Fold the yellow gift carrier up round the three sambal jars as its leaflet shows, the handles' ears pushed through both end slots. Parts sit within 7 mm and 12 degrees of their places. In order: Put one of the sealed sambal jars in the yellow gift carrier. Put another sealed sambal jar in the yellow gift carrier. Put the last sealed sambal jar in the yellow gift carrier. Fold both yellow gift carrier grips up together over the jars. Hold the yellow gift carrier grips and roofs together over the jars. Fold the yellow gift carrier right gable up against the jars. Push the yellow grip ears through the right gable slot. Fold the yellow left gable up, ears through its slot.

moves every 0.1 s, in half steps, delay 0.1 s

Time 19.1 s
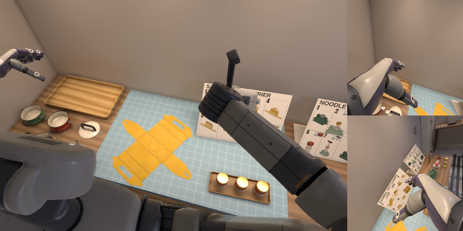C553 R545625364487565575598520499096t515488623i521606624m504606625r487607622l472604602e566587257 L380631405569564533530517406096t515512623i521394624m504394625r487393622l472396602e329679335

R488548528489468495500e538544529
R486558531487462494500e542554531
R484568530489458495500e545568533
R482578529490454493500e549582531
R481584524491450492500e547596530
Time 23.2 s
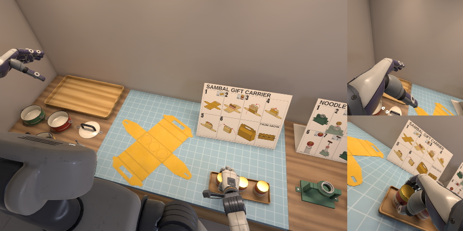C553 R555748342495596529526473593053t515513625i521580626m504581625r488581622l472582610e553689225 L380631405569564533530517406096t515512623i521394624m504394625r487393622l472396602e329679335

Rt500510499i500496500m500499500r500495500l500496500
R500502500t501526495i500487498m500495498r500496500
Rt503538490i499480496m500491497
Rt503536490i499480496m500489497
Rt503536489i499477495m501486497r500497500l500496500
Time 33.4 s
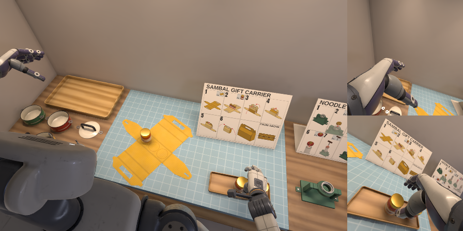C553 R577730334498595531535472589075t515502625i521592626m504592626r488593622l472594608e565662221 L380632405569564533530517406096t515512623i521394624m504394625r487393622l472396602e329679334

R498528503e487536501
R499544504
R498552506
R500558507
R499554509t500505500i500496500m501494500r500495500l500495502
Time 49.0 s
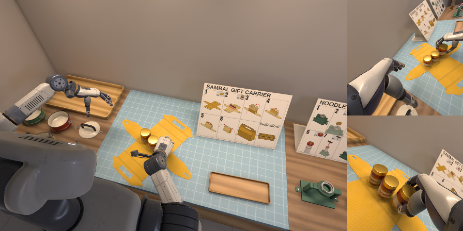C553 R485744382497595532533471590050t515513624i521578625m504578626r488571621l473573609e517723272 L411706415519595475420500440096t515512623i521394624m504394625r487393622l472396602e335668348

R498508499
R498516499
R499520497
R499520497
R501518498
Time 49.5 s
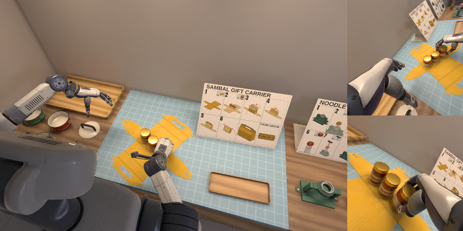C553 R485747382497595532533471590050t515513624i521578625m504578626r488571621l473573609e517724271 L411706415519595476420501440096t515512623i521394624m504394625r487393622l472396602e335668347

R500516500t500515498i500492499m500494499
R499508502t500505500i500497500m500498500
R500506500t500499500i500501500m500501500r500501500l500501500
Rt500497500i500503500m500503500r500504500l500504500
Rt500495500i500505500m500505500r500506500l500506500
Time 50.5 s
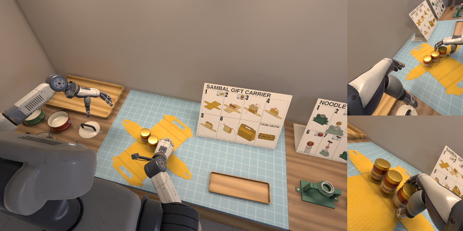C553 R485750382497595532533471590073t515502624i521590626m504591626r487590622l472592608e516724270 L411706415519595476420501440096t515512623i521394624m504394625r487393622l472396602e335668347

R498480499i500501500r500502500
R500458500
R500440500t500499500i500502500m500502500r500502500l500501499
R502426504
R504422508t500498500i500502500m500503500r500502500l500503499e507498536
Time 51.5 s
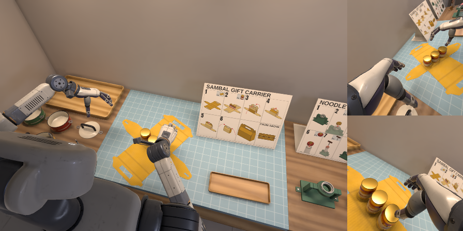C553 R489729390497595532533471590079t514499624i521593626m504594625r487595622l472595607e518723282 L411706415519595476420500440096t515512623i521394624m504394625r487393622l472396602e335668347

hold
R500500500
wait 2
Ri499500500
R500500500t500498500i498503500m500491499r500497500
Rt501495500i497506499m500473490r500480496l501488503
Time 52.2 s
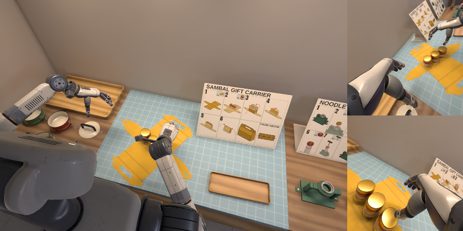C553 R491729391497595532533471590080t514499624i520595626m504592625r487594622l472596607e519722285 L411706415519595476420501440096t515512623i521394624m504394625r487393622l472396602e335668347

Rt501491499i496509498m501455469r501455478l504463499
Rt501491499i496508498m502462455r502452455l507445475
Rt500494499m501480464r503471453l505461455
Rr501491474l502484459
Rm501499494l500501478
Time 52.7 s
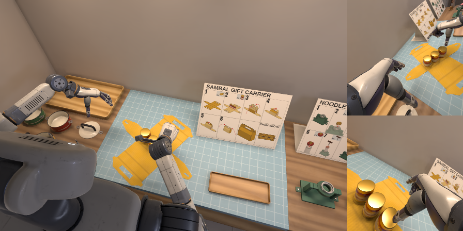C553 R491729391497595532533471590072t515488623i516606624m506544578r490540573l479537573e519722285 L411706415519595476420501440096t515512623i521394624m504394625r487393622l472396602e335668347

Rr500500498l500501493
Rl500501497
Rr501500498
Rr500500498 Li499500500m500513500r500505501
Rr500500498 Li496500500m500539491r500528499l501515506
Rr500501498 Li495500500m501556468r501559478l505546502
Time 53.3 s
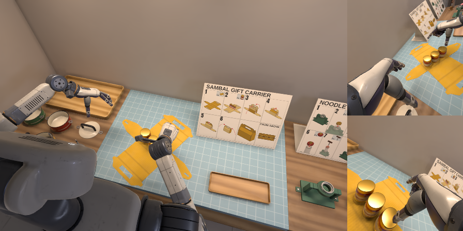C553 R491729391497595532533471590072t515488623i516606623m506543574r490539568l478539560e519722285 L411706415519595476420501440096t515512623i520394624m504403625r487397622l472396603e335668347

Li496500500m502544454r502557452l507562477
Lm502520462r503531449l505544453
Ll502516461
Lm500501494l500500480
hold
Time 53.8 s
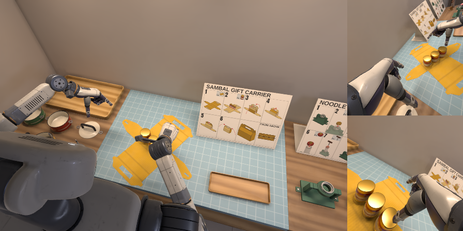C553 R491729391497595532533471590072t515488623i516606623m506543574r490540567l478539560e519722285 L411706415519595476420501440072t515512623i516395624m506456576r490460568l478461564e335668347

Lm500500499r500500499l501500498
R502500501t500507501i500488502 L501500498t500493501i499512501l501500499
R504502508497502501500t500512501i500481497 L506502485501498503500t500488501i499517499
R509502516494506501500t500513501i500484495 L514502466504496505500t500487501i500515496
R515502527490512500500t500511497i500486483e504492544 L524504441509494508500t500489497i501514483
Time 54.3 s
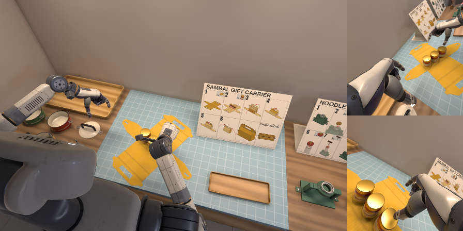C553 R491729393497595530534472590051t515499624i516587621m506543574r490540567l478539560e518722286 L413707412517596477421500439052t515501624i515412623m506456574r490460566l479461560e333668346

R522504539487516501500t500511490i501489486e516484562 L533506421512492511500t500489491i501511485
R529506546484520501500t500513483i501490491e521476572 L540508403515490513500t500487483i501509489
R529506549484520501500t500510486i501490498e517472575 L543508399515488513500i501510498
R531504550484522501500t501511492i501495500e514468575 L542512396515488513500t501489491i501505499
R530506552484522501500t501510497i500495500e509466572 L542520400513490513500t501490497i500505500
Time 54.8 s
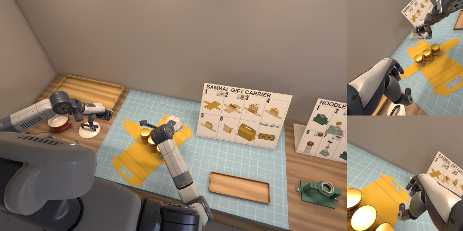C553 R498730403500598519549484586024t516518607i517570608m506543574r490540567l478539560e522716303 L422709389508599490426500432025t516483607i517429608m506456574r490460566l479461560e326667339

R530508552484522501500t501505500i500498500e500468568 L538530410511490512500t501493500i500501500
R530512552484520501500t500500499i501494498m500500499r500500498l501500499e501466566 L533540421510492510500t500499499i501507498m500500499r500500499l500500498
R530518552484520501500t500499500i500499500m500501500r500500499l501500500e510458567 L528552432507494507500t500501500i500502500m500501500r501500500l500500499
R530522552484518501500t500503500m500500501e515452563 L523560445505496506500t500498500m500500501
R530528548487516501500m500500501r500500501e504460551 L519566458t501496500m500500501
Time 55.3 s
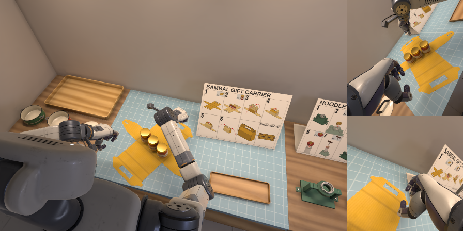C553 R506734416501600505564496577017t517523607i517567608m506544574r490540566l479539559e524706320 L429720370500600499431499428016t517476607i517433607m506457574r490460566l478461559e330676338

R527534543492512502500t500503499i500497499m500500499r499500500 L515568464t501494498i501506498m500500499r500500499
R522538535494508501500t501507497i502492496m500500497r500500497l500500498 L512568469502500501500t501488495i502513494m500500497r499500497l501499498
R518540530t501501500i500501500m499500500r500500501l500499500 L508570474t500500501i500499500m500499500r499500500l500500501
R515542525500502500500m500500501r500500501l500500501 L509570477t500504502m500500501r500500501l500500501
R512546521l500500501 L509570477e508528481
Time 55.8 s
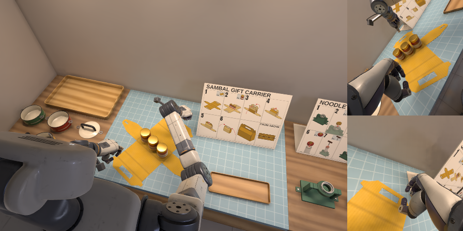C553 R511744425500600499569501573012t518528606i518566607m506543574r490540566l479539559e521702327 L432737362499600500431499427010t517471606i518436606m506456574r490460566l478461559e333686333

R514544519 L509570477e510528482
R512540518 L509568477i500499501e511528481
R508532513 L506554480
R506520509 L505538486
R504510505 L503520492
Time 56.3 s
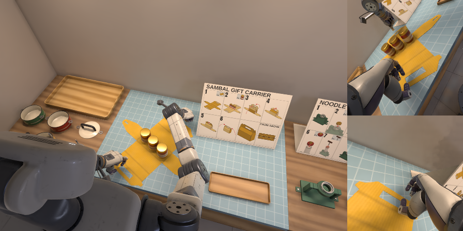C553 R514753428500600500569500573013t518527606i517567608m506544574r490540566l479539560e519700330 L434752357499600500431499428013t518473606i518433608m506457574r490460566l478461559e335692329

L501508498
R500502500
hold
hold
R500508500 L500508500
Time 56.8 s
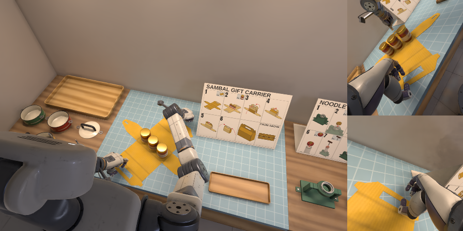C553 R514753429500600500569500573013t518527606i517567608m506544574r490540566l479539560e518700330 L434753357499600500431499428013t518473606i518433608m506457574r490460566l478461559e336692328

R500524500 L500524500
R498534499 L498534499
R498536499 L498536499
R498530499 L500530500
R500524500 L501524498
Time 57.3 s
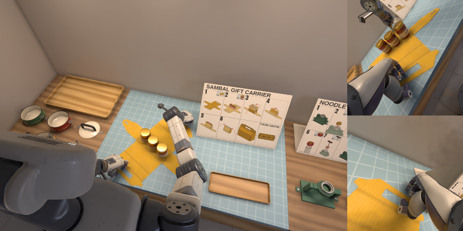C553 R514761429500600500569500573013t518527606i517567608m506544574r490540566l479539560e516701330 L434760357499600500431499427013t518473606i518433608m506457574r490460566l478461559e337695326

R500516500 L500516500
R500508500
hold
R501508498498500499500t500501500i500500501 Lt500499500i500501501
Rt500505500i500496501 Lt500495500i500504501
hold
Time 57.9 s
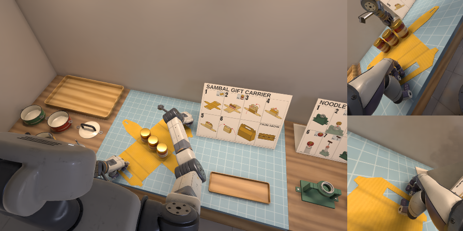C553 R514762429500600500569500573012t517528606i517566607m506544574r490540566l479539560e516700330 L434762357500600500431500427011t518472606i518434607m506457574r490460566l478461559e337695326

Ri500496501 Li500505500
Ri500496501 Lt500498500i500505500
Rt500497501i500496501
Rt500496500i501496500 Lt500503500i501504501
Ri501496500 Lt500501500i500501500
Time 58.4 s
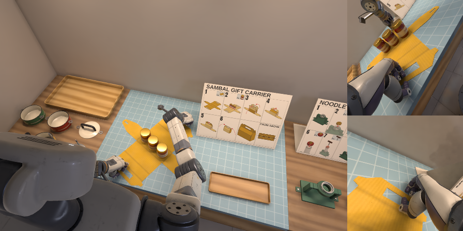C553 R514762429500600500569499573007t517531606i518561607m506544574r490540566l479539560e516700330 L434762357500600500431500428005t518468606i518440607m506457574r490460566l478461559e337695326

R499508497i500496500 Lt500498499i500502499m500500499r500500499l501500499
Ri500496501 Lt501495498i501504498m500500497r500500497l501500497
Ri500499501 Lt501495498
Rt500502500i500499500 Lt500495498i501506498m500500497r500500497l501500497
Rt500505499i500497499m500500497r500500497l500500498 Lt500495498m500500497r500500497
Rt501506498i501495498l501500497 Lm500500497r500500497l500500498
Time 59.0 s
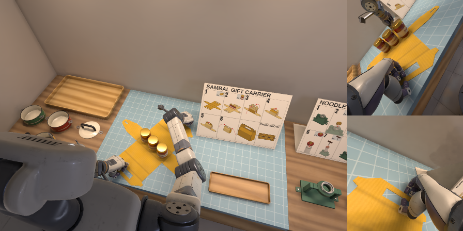C553 R514762429500600500569499573006t517529606i518558607m506544574r490540566l479539559e516700330 L434762357500600500431500427003t518467606i519440607m506457570r490460562l479461556e337695326

Rm500500497r500500497 Lm500500497r500500497l500500498
R499508497t500505498i501493498m500500497r500500497l501501497 Lm500500497r500500497l500500498
Ri501493497m500500497r500500497 Lm500500497l500499498
Rm500500497r500500497l500500498
Rm500500497r500501497l500500498 Lm500499498r499499499l500499499
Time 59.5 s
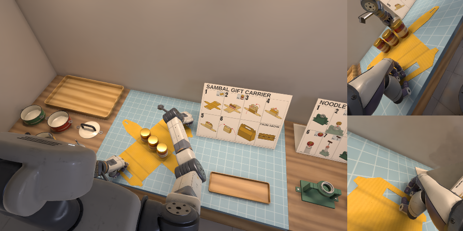C553 R514762429500600500569499573004t517532607i518558608m507544568r490540561l479540555e516700330 L434761357500600500431500428003t518467606i518440607m506457565r491460558l479460553e337695326

hold
R501508498500500500500m500500497r500501497l500501498 L498504499496500502500
R499500497505500493500 L498496499493500507500m500499499r500499499l500499499
R498490496512500486500 L500486500487498513500
R497478498520500482500m500501498r500501499l500501499 L503476502479498520500
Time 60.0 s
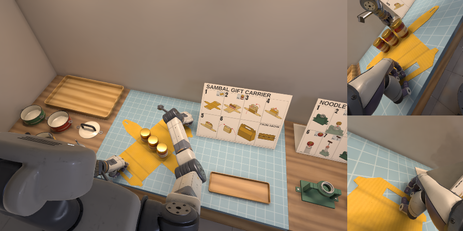C553 R514761429503600502569496573004t517532607i518559608m507544564r490541557l478541552e516702328 L434761357497600497431496428004t518467606i518440608m506455563r490459557l478459551e338695328

R496468499525498478500 L508468503474498524500r500498499
R490464500527496475500 L512464501473496525500
R486464503527494475500i502492496r499502499 L517462500474494524500e552494558
R484464506526490476500 L523464499474492524500
R480464508526488479500e513506487 L527462499473488522500
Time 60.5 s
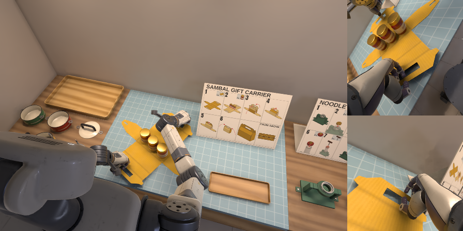C553 R513754429520595522564470571004t517532607i519559609m507545563r490542556l478542551e518706324 L436754357480596478436471429004t518467606i518441608m506455563r490457556l478459551e347694339

R475464507526486479500 L533462498473486522500
R473464508525484481500 L536462498474484521500
R471466504525482481500 L537464499475484519500
R470466501527484482500 L538464504473484518500
R471466497529486483500 L538464509473484518500
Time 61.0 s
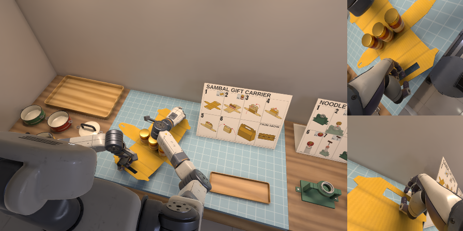C553 R507743432533581548545442568004t518532607i520558609m507545563r490543556l478542551e521708320 L443743355467581452454442433004t518467607i518441608m506455563r490457556l478459551e367694351

R473466494529486483500 L534464514471486517500e564478537
R479472488525490485500 L528468516475492515500e552464541
R486482488517496490500i500492495 L517478514483496510500e533460537
R495498497501498498500 L507496505499498502500e504470522
R503514509487500508500 L497514493513498492500e476488503
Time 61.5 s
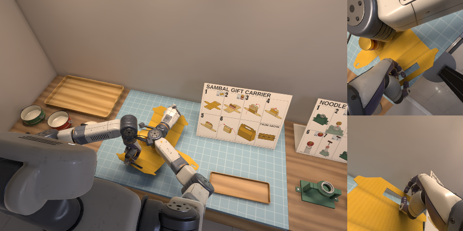C553 R502736431537566565532425558004t517533607i518559609m507545563r490543556l478542551e523709317 L449735357462566435468425443004t518467607i518441608m506455563r490457556l478459551e377687359

R510526517475500515500 L491526484525498485500
R512532521469500517500 L489534480531500483500
R514536522465500519500 L489536480535500481500
R512538521465500519500 L490538483534500479500e450528463
R512538518466500518500 L490538483532500481500e453530458
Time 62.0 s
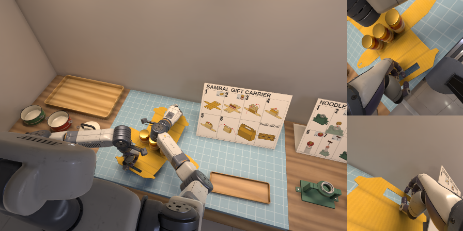C553 R504742435529582550540442571004t517533607i518559609m507545563r490543556l478542551e521707321 L447742353471581450460442429005t517468607i518441608m506455563r490457556l478459551e368689355

R509536516469500517500 L491538484531500483500e457524461
R507532515471500517500 L494534488529500483500
R505526511478500514500t500502498i501494496 L495526489522500486500t501495497i501504498
R504514505487500508500t500501499i500498499 L498514496513500492500t500499499i500501499
R502506501t500499500i500501500 L499506497t500502500i500499500
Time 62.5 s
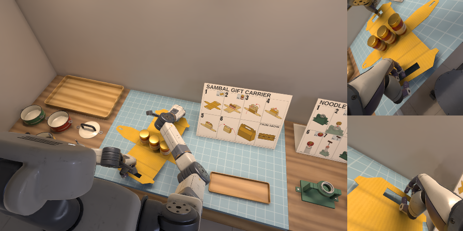C553 R505752437515595526547470583004t517532607i518559609m507545563r490543556l478542551e519702328 L446751350485595473453470417004t518467607i519441608m506455563r490457556l478459551e357695346

Rt500496500i500504500 L500502500t500504500i500497500
Rt500494500i499507500m500500501 Lt500506501i499493500m500500501
Rt500494500i499509500m500499505r500499502l500500503 Lt500505500i499492500m500501505r500500503l501502503
Rt500497500m500498507r500498506l501498505 Lt499503499m500502507r500501504l501502506
Ri500502499m500499507r500499504l500499503 Lm500501507r500502507
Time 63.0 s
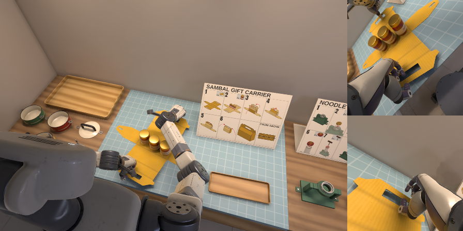C553 R505752437515596525547471583013t517527607i517566609m507544564r490543556l478542552e518702328 L446752350486596474453470417013t518473607i518435607m506455565r490457557l478459552e357695345

Ri500500499m500500506r500498506l501498504 Lm500500506r500501504l500500502
Rl501499504 Lr500500503l500500502
Rm500500503r500499504l501499503 Lr500500502
Rl500500502 Lm500500501l500500502
Lr500500502l500500502
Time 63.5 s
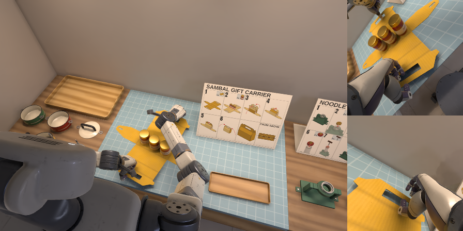C553 R505752437515596525547471583015t517526607i517568608m507543574r490540565l478539559e518702328 L446752350485595474453470417015t517474606i517432608m506456574r490459564l478461559e357695345

Rr500500501 Lt500501500i499499500r500501501
R500494500 L500490500504500498500r500501501
R500486500t500499500i500501500 L498474499511500495500i500498500
R500474500496500502500t500498500i500502500 L497462498518500491500t499505500i499494500
R501464503491500506500t500499500i500501500 L496458495527500485500t500504500i500497500
R503464502485500507500t499493500i499507500 L489464498532500481500t498510504i498489505
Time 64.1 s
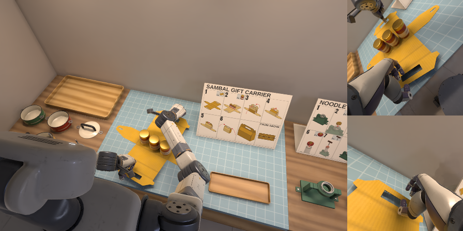C553 R505750437514596524547472584016t517525607i517569608m507543574r490540566l478539560e519702328 L446747351489597481452478415019t517477606i517429608m506456574r490460566l478461560e356694345

R508476498480500511500t499495500i499504500 L482474505534500479500t499511510i499488510
R515490493477500513500t498490504i498511505e515480517 L475484512535500481500t499508507i499490508e445490467
R521496490477500513500t499494503i499506504 L472490512535500481500t500509510i500487511e446490463
R525500488477500513500t499493506i499507506 L474492509535500481500t501511510i500490509e449492458
R522500489477500513500t499496503 L481492506535500481500i500494505e456496455
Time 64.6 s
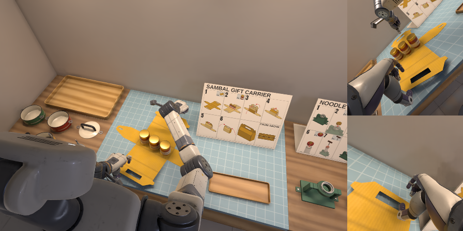C553 R508745436504600506549492587032t516514610i515580612m507543574r490540566l478539560e523696332 L441741354507599513451515414046t515493619i515408623m506456574r490460566l478461560e341693335

R517502492475500515500t499497503i500502502 L485494504535500481500t500505503e463500455
R513506495475500515500t500499501 L485494504535500481500t501502501e468502459
R512510496477500513500 L485496504535500481500t500501500e472502459
R509514497477500513500 L486496503535500481500t499501500e477504463
R508514498480500511500 L490498500532500481500e485506468
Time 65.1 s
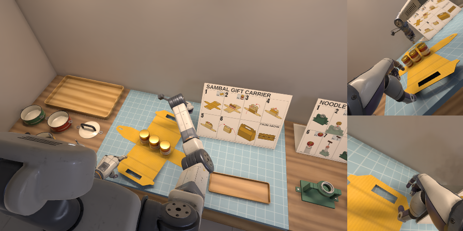C553 R512746433492599486548517586037t515511614i515583615m507543574r490540566l478539560e522690338 L438739356523588542457548424054t516500625i515406625m506456574r490460566l478461560e333693325

R506512499484500509500 L494498498529500483500
R504506501491500506500 L497498501520500489500
hold
hold
L500500500
